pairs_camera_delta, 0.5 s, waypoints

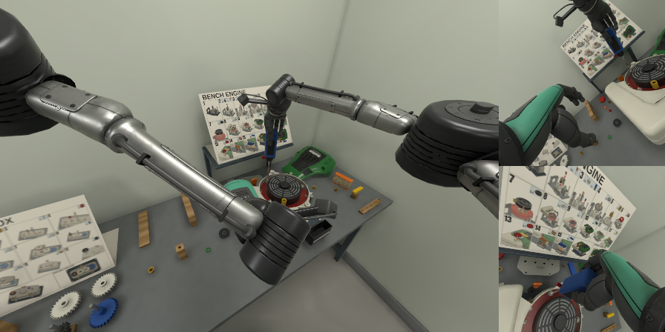R 76 -103 634, 3 81 59, 2 -59 81, 35, tips 14 20 124, 18 71 125, 4 71 125, -12 70 121, -28 66 109. L -22 105 393, -16 57 80, 32 80 -51, 69, tips 15 -5 124, 24 -89 126, 6 -89 125, -10 -40 66, -21 -39 60. Base. Head 0 35. Camera 702, 0 -80 -59

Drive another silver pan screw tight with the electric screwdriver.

R: position x=-2 y=+0 z=-1 rotation rx=-0.5 ry=+0.0 rz=+0.1 grip=-15 thumb thumb_x=+2 thumb_y=+48 thumb_z=-22 index index_x=+1 index_y=-28 index_z=-10 middle middle_x=+1 middle_y=-16 middle_z=-6 ring ring_x=+1 ring_y=-8 ring_z=-2 little little_x=+0 little_y=+0 little_z=+0 | L: position x=+0 y=+0 z=+0 grip=+1 thumb thumb_x=+0 thumb_y=+0 thumb_z=+0 index index_x=+0 index_y=+0 index_z=+0 middle middle_x=+0 middle_y=+0 middle_z=+0 ring ring_x=+0 ring_y=-1 ring_z=+0 little little_x=+0 little_y=+0 little_z=+0 | base forward=+0 left=+0 turn_left=+0.0 | head pan=+0.1 tilt=+0.0
